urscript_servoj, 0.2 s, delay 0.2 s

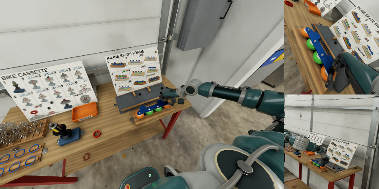R joints 69 93 -90 115 89 -35 -13, 426 -342 49, -1 -1 -100, 85 52 -1, 14, tips 17 26 106, 18 67 108, 7 44 74, -10 40 66, -21 39 58. Torso joints 706. Base. Head -23 48. Camera 124 -36 576, 62 -26 -74, -39 -92 0
servoj([1.2123, 1.6260, -1.5793, 2.0138, 1.5572, -0.6056, -0.2222])
rq_move(217)
set_thumb([0.017, 0.026, 0.106])
set_index([0.018, 0.067, 0.108])
set_middle([0.007, 0.044, 0.074])
set_ring([-0.010, 0.040, 0.066])
set_little([-0.021, 0.039, 0.058])
set_torso([0.706])
set_base([0.000, 0.000, 0.0000])
set_head([-0.3956, 0.8349])

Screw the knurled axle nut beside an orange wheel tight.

servoj([1.2193, 1.5058, -1.5319, 1.7763, 2.0955, -0.9231, -1.1747])
set_thumb([0.018, 0.026, 0.106])
set_index([0.018, 0.066, 0.108])
set_little([-0.021, 0.039, 0.060])
set_base([0.000, 0.000, 0.0001])
set_head([-0.3935, 0.8347])
